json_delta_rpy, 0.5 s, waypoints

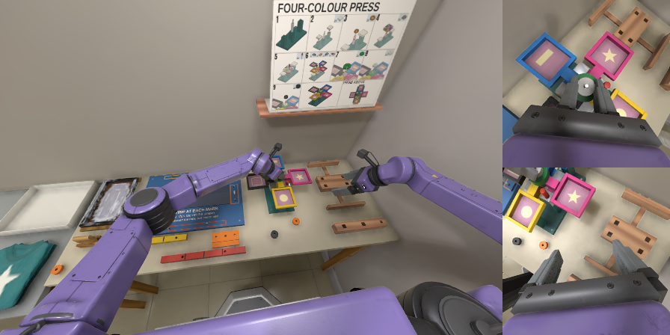R 458 -425 993, 42 33 -85, 62 -78 0, 94. L 577 -203 957, 30 -56 -77, -88 -48 0, 30. Base. Head -8 49. Camera 127 -11 1539, 65 -10 -75, -15 -99 0

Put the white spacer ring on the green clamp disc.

{"right": {"position": {"x": 0.6, "y": -0.4, "z": -0.3}}, "left": {"position": {"x": 0.8, "y": -0.5, "z": -1.2}, "rotation": {"roll": 0.1, "pitch": 0.0, "yaw": 0.0}, "grip": 0.48}}
